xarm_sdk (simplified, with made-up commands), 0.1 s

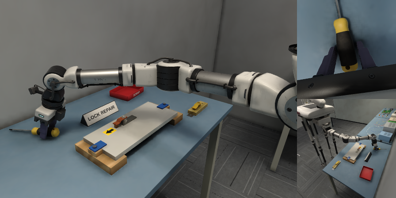R 892 362 18, 27 22 -94, 64 -77 0, 42. Base. Camera 163 506 459, 68 -59 -43, -65 -76 1
arm.set_servo_cartesian([891.6, 362.2, 18.4, 179.9, -20.1, 39.5])
arm.set_gripper_position(326)
base.move(0.0, 0.0, 0.0)

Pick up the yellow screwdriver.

arm.set_gripper_position(17)
base.move(0.0, -0.3, 0.0)
